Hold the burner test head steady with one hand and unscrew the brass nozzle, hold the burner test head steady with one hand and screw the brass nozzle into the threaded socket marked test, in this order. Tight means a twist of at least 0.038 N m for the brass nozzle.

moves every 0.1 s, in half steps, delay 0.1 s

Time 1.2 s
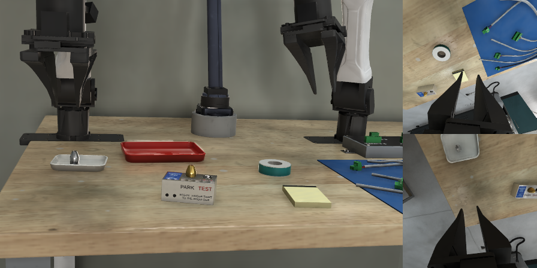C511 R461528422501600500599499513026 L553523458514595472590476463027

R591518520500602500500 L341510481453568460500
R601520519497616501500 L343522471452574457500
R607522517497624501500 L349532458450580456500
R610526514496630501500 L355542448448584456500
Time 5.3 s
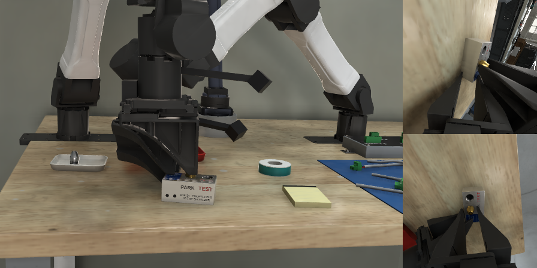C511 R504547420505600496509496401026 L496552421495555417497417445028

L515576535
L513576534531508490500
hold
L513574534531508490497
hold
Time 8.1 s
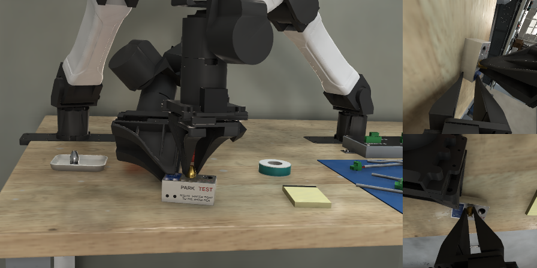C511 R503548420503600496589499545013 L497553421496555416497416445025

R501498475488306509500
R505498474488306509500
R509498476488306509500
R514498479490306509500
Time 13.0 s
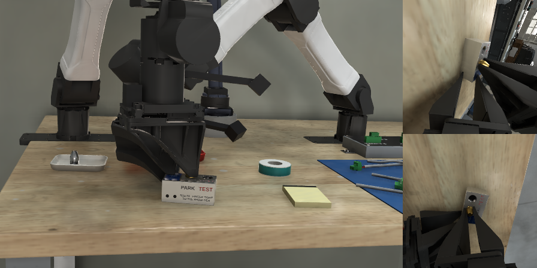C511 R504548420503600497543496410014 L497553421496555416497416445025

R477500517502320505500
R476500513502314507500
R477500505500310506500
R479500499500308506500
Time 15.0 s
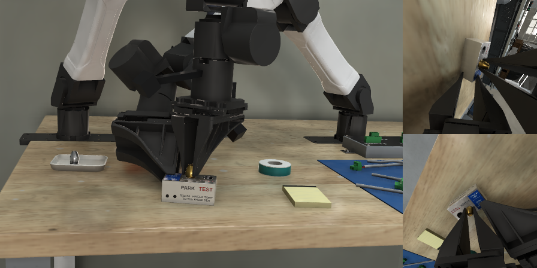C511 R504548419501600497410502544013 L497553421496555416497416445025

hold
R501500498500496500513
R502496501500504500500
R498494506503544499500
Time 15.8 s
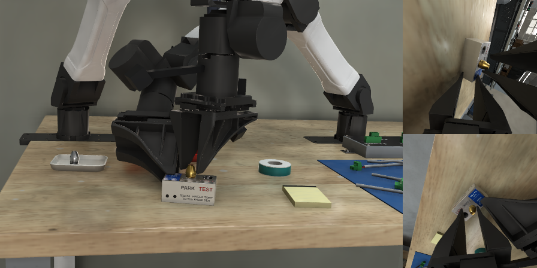C511 R504546418502600497427504568026 L497553421496555416497416445025

R490498535511686500500
R497500531509690499500
R501500528510692497500
R507502522510692497500
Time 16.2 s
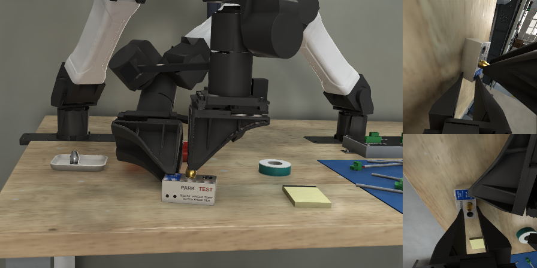C511 R504546419502600498499502600026 L497553421496555416497416445025

R511502517508692495500
R516502510506692494500
R518502502505692491500
R520500497506692489500
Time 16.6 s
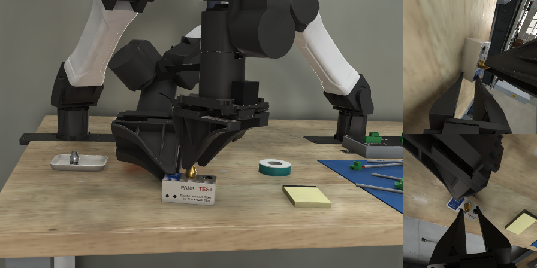C511 R504546419503600497567500574026 L497553421496555416497416445025

R522500491506692489500
R522494487504694489500
R521492482504694489500
R516492480505696487500
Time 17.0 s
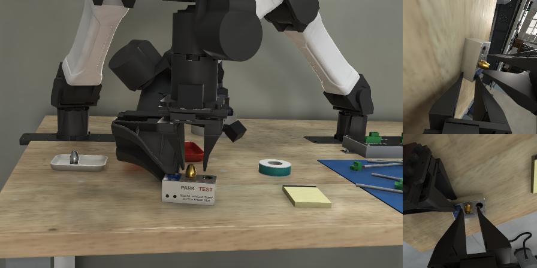C511 R504546419503600497599496486026 L497553421496555416497416445025

R514494479505692487500
R511498483504668489500
R508500484503638491500
R505506493502596494500
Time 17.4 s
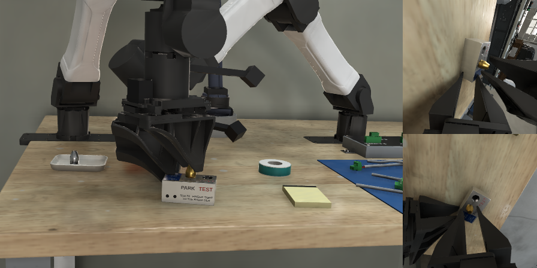C511 R504546420503600498564496423026 L497553421496555416497416445025

R502508501
R503506503
hold
hold
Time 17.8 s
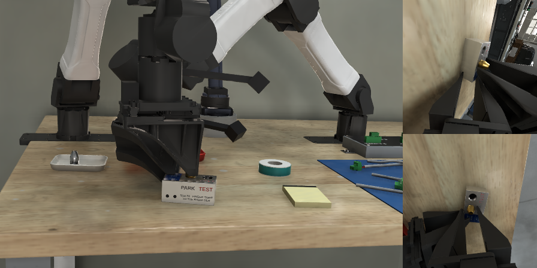C511 R503548420504600498531497405026 L497553421496555416497416445025

R503498499501504498500
hold
hold
R502498501501502498484
hold
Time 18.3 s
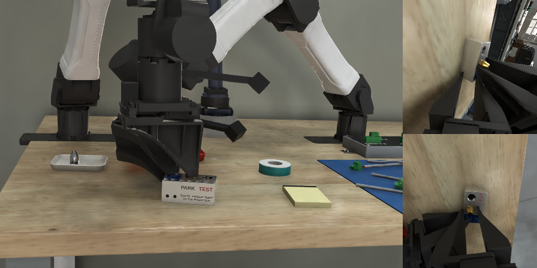C511 R504548420504600497528496404026 L497553421496555416497416445025

hold
hold
R501498503502494501500
R497500509501456503497
R491502514502410505497
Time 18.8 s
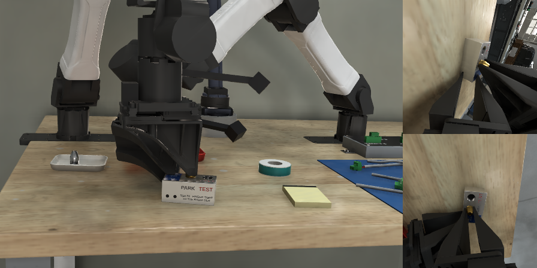C511 R504548420504600497528496404014 L497553421496555416497416445025

R485502518502366507506
R482502519502336507500
R479500516502322507500
R477500511500314506500
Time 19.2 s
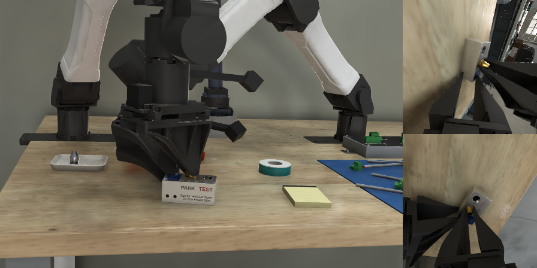C511 R503548420503600498572496431013 L497553421496555416497416445025

R477500505500310506500
R479502499500308506500
R484502492500308506500
R488502485497308508500
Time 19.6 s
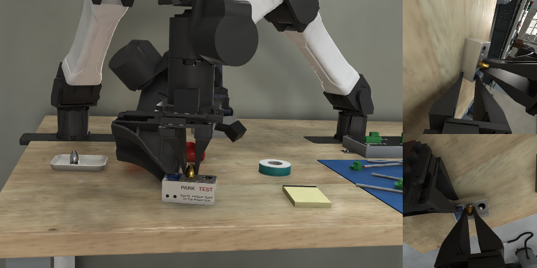C511 R503548419503600497600498507013 L497553421496555416497416445025

R492500480494308506500
R498500476492306505500
R504500472490306505500
R511500470490306505500
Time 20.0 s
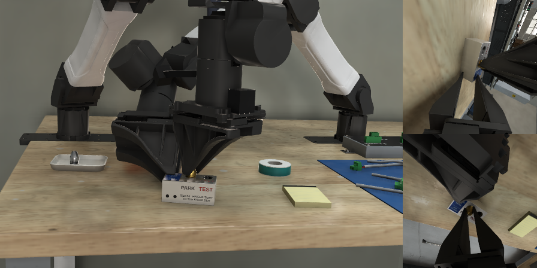C511 R503548419502600498560500580013 L497553421496555416497416445025

R515500471490306505500
R518498473490306505500
R522498474488304504500
R525498479490308503500
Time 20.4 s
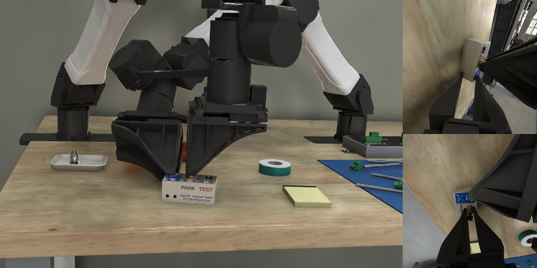C511 R504548418502600498478502598013 L497553421496555416497416445025

R521498482490330503500
R517500487493360502500
R510500491494402500500
R504502495496440501500
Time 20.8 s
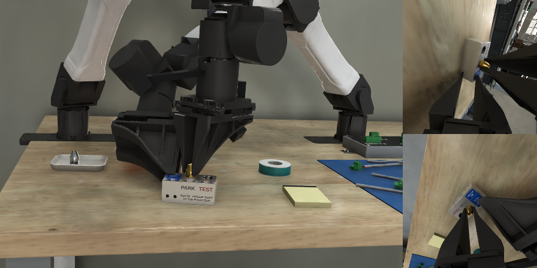C511 R504548419501600498418502557013 L497553421496555416497416445025

R503502497
R501502496498482499500
hold
hold
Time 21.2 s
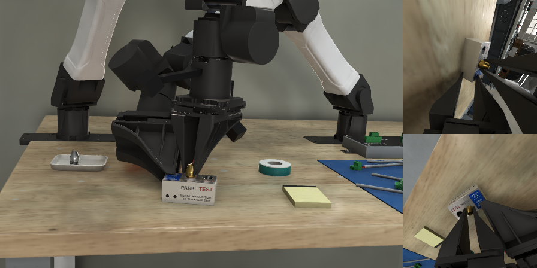C511 R504548419501600498409502541013 L497553421496555416497416445025

R503500497498496499513
R503498499498504499500
R498494506503544499500
R493492512504590499500
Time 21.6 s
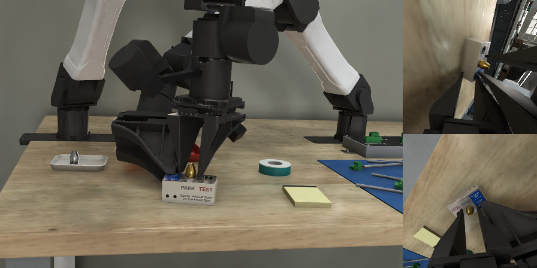C511 R504548419501600497408502540026 L497553421496555416497416445025

R488492517507634498500
R482494526509664499500
R485498531511680500500
R490500533511686500500
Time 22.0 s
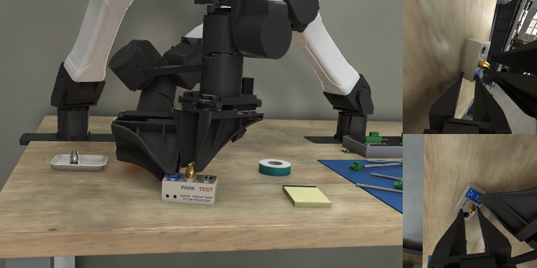C511 R504546418502600497441504580026 L497553421496555416497416446025

R495502532511690500500
R499502527509692499500
R505502523510692497500
R511502517508692496500
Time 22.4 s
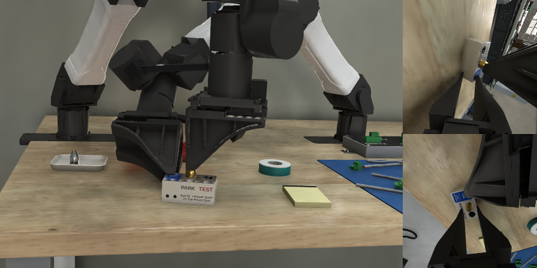C511 R504546419502600498520501598026 L497553421496555416497416446025

R516502510506692494500
R520502503505692491500
R522500497506692489500
R522500491506692489500
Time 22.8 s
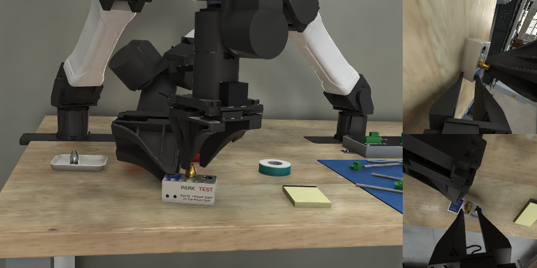C511 R504546419503600498587498548026 L497553421496555416497416446025

R523494485504692489500
R522492480504692489500
R516492478504694489500
R512492479504690489500
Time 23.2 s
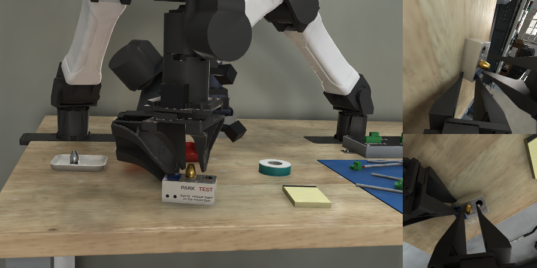C511 R504546419503600498594496465026 L497553421496555416497416446025

R509496482504668489500
R507500488503636491500
R506506496503594492500
R505510504501558496500
